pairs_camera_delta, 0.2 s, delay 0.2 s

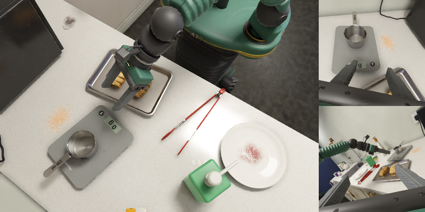R -154 -478 726, 26 91 -31, -91 34 25, 110. L -136 -31 634, -58 57 58, -46 -82 35, 71. Camera 1598, 2 -39 -92

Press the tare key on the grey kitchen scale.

R: position x=+0 y=+0 z=+0 rotation rx=+0.0 ry=-0.1 rz=+0.1 | L: position x=+56 y=-34 z=-26 rotation rx=+0.3 ry=+0.4 rz=-0.2 grip=+39
